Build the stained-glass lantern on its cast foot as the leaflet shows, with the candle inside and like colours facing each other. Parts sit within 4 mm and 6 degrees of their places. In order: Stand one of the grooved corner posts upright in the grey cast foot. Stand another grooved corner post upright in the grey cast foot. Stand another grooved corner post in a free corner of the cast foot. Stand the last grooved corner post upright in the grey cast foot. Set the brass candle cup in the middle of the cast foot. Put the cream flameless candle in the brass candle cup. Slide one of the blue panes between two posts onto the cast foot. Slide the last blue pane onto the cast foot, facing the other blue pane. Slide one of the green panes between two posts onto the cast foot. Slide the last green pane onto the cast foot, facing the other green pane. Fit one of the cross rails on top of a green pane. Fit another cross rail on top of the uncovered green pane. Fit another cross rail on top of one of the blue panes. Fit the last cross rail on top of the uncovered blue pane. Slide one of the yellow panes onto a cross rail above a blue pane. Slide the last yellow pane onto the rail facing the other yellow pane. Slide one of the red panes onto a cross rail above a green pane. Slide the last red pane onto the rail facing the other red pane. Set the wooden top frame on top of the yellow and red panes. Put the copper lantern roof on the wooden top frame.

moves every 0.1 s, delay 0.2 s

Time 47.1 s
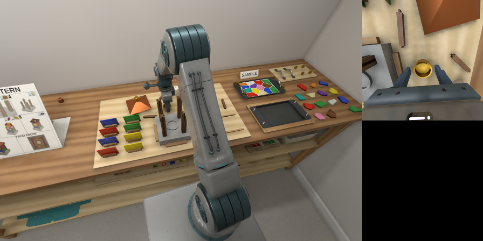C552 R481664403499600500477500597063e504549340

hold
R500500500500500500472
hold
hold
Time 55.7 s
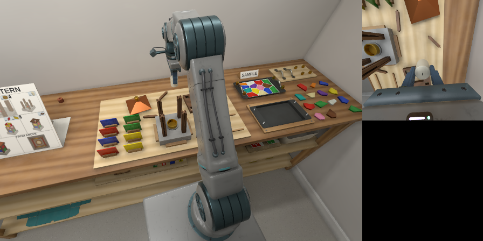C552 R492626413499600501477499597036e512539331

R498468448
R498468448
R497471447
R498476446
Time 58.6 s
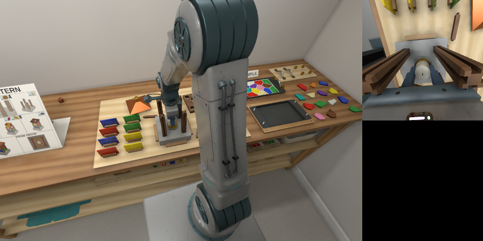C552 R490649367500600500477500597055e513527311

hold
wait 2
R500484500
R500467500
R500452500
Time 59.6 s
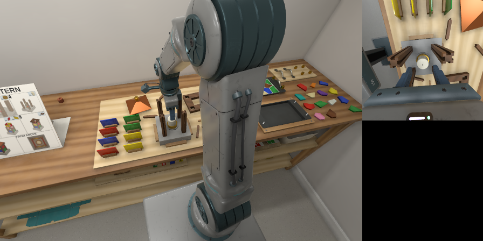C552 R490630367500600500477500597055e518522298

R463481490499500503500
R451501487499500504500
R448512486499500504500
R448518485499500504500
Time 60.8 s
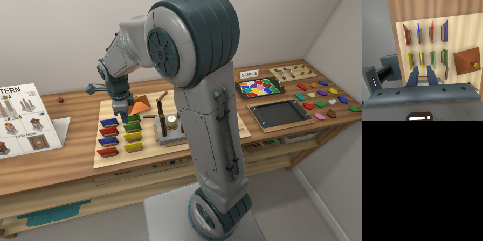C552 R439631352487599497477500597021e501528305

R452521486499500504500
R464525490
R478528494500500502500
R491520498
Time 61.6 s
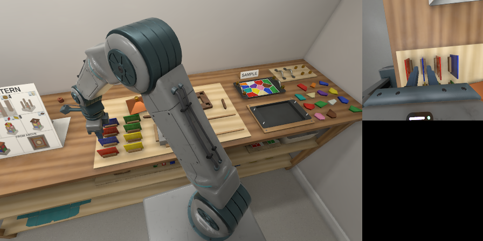C552 R415646345481598496477500597021e487536311

R500510500
R500519500
R501525500
R501522501
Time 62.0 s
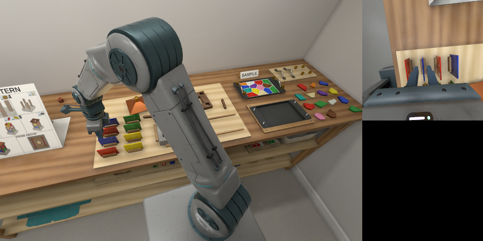C552 R415648345481598496477500597021e486537313

R501515500
R500508500
hold
hold
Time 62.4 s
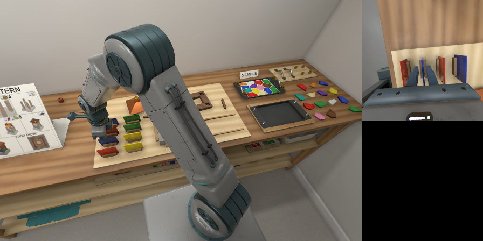C552 R415655345481598495477500597021e484540315

hold
R500500500500500500479
hold
hold
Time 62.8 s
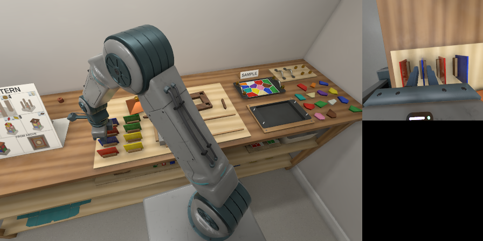C552 R415656345481598496477500597021e483540315

hold
hold
hold
R501482500
R503464500
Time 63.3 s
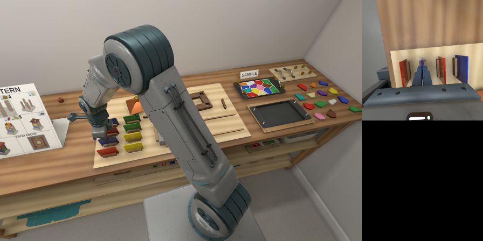C552 R415656345481598496477500597003e483540315

R508448501
R515446502
R524447504
R533452504499500501500
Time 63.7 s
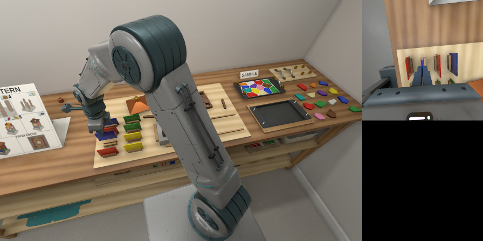C552 R418639345481598496477500597003e492533309

R542459505
R547466506499500501500
R551472507
R554476507500500501500
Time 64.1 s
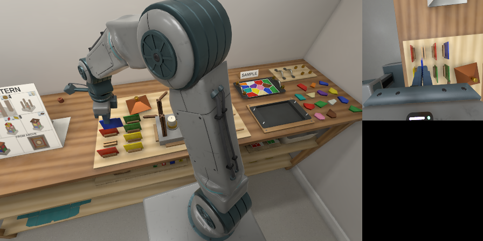C552 R436620348479598495477500597003e506525300

R555477507500500501500
R555478507
R554478507499500501500
R554478508
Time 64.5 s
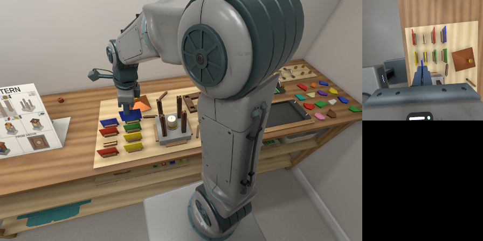C552 R455612350477597495477500597003e518520290

R555478507500500501500
R554480507500500501500
R552489507
R547500506
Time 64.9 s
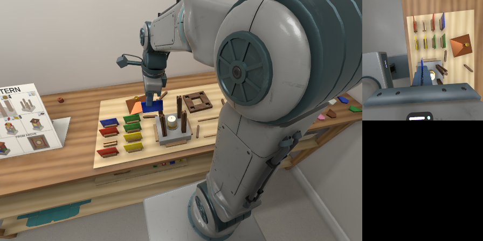C552 R480603354475597495477499597003e525519280

R531515504499500500500
R514522502
R503518501
hold
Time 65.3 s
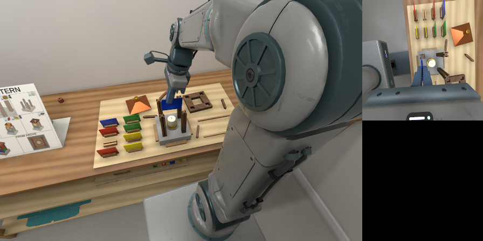C552 R490607355475597494477500597003e526519280

hold
hold
hold
R500502500
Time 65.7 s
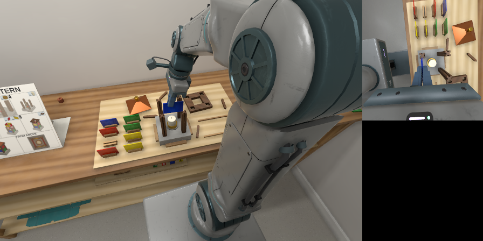C552 R490609355475597494477500597003e526519280

R500503500500500501500
R500505500
R500505500
R501504500
R501502500500500499500
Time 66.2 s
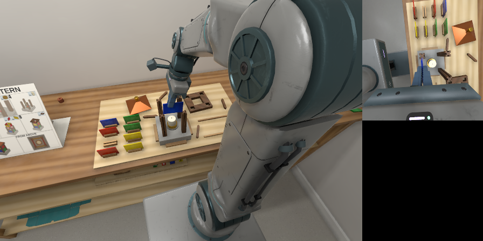C552 R490611355474596494477500597003e526519281

R500503500501500496500
R498506500502500494500
R497513500501500495500
R499520499
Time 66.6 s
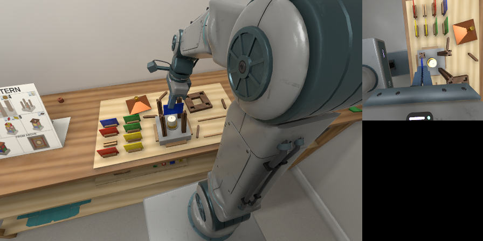C552 R490612355477597495477500597003e526519282

R500530500
R500537500
R500542500
R500542500501500500500
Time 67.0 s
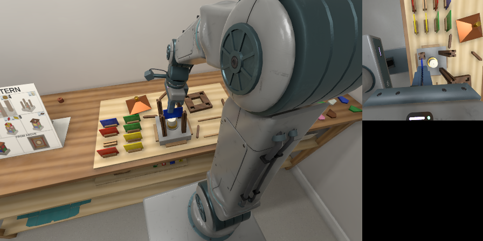C552 R490621355480598495477500597003e524519287

R500541500
R500539499
R500531500
R500521500
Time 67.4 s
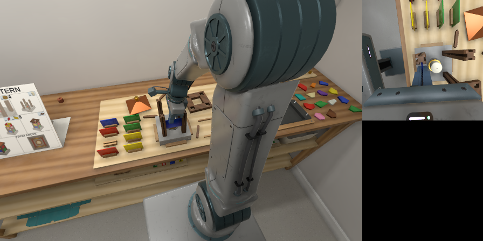C552 R490638355480598496477500597003e521522298

R500510500
R500504500
hold
hold
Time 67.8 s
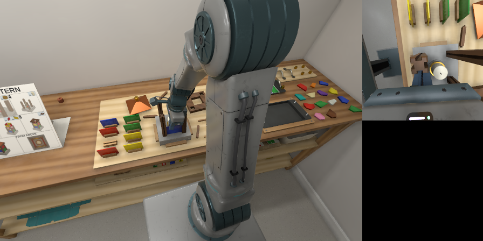C552 R490646355480598496477499597003e520523302

R500500500500500500519
hold
hold
hold
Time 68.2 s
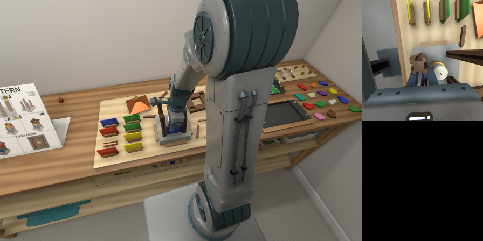C552 R490646355481598496477499597022e519523302

hold
hold
R500483500
R500466500
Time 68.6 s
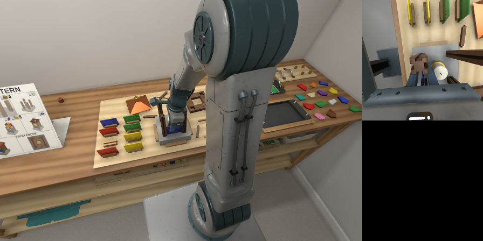C552 R490646355481598496477499597022e520523302

R500450500
R500445499
R498442501
R493447502
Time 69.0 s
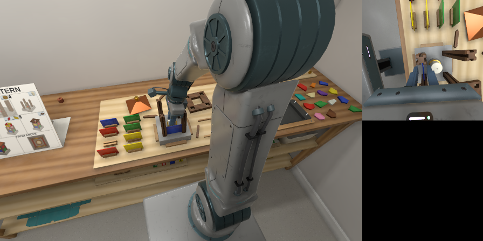C552 R490629355481598496477499597022e523520290

R476467505
R458491509
R447511511
R446520512
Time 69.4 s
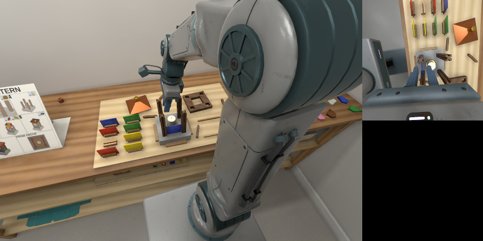C552 R478615357481598496477500597022e523519286

R448523511
R448524511e471512533
R447524511
R447523511
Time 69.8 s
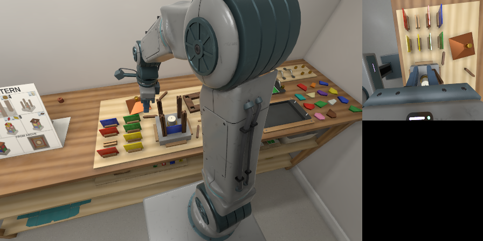C552 R460623361481598496477500597022e514523300

R448523511
R448523511
R447523511
R448523511
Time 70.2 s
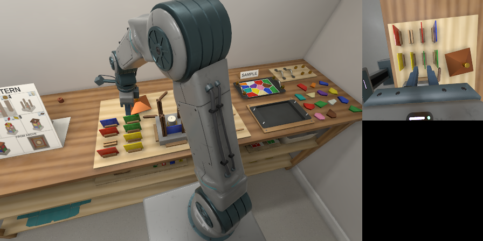C552 R436633366481598495477500597022e501530312

R449523511
R450522511
R456519510
R466515508
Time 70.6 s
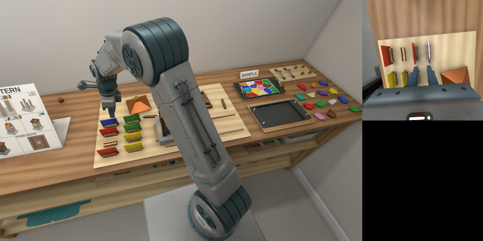C552 R418641370481598495477500597022e486542321

R481508504
hold
hold
hold
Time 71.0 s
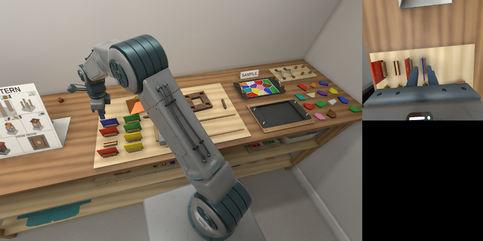C552 R409645372481598496477500597022e480548324

hold
R500510500
R501519500
R501525500
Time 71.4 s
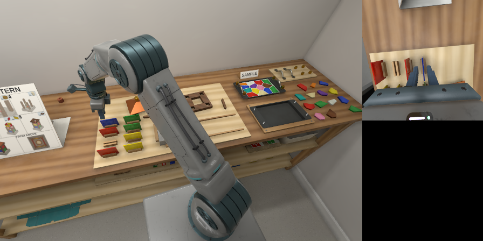C552 R409646372480598496477500597022e480548324

R500522501
R500515500
R500508500
hold
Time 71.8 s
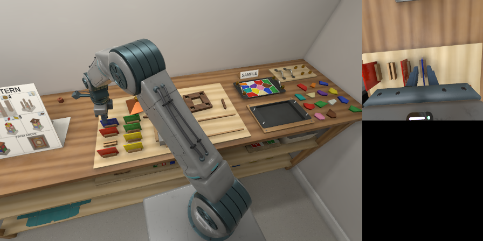C552 R409655372481598496477500597022e478552327

hold
R500500500500500499478
hold
hold
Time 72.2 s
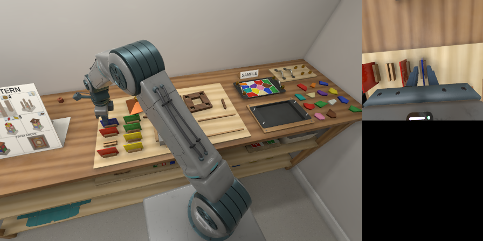C552 R409656372481598496477500597010e478552327

hold
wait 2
R501482500
R503464500
R509448501500500501500e516477485
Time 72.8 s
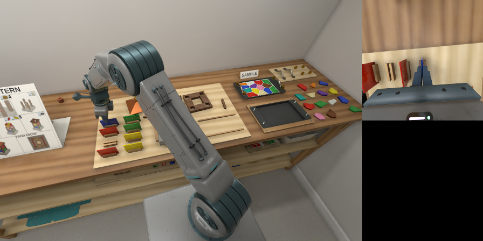C552 R409655372481598496477500597003e478551326

R516446501
R525447502
R534451502
R542459503499499501500
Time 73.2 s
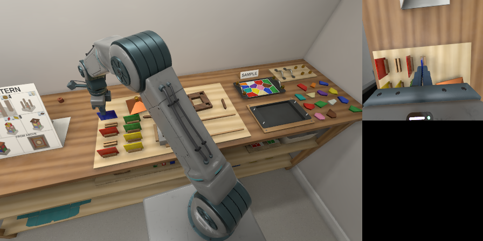C552 R413636372480598496477500597003e486541320

R548466503
R552472503499500501500
R554475503
R555477503500500501500
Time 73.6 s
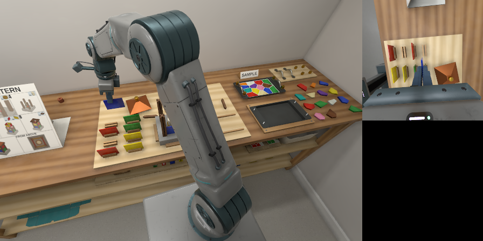C552 R430620373479598495476500597003e500532314

R555478504
R555478504499500501500
R555478504499500501500
R555478504
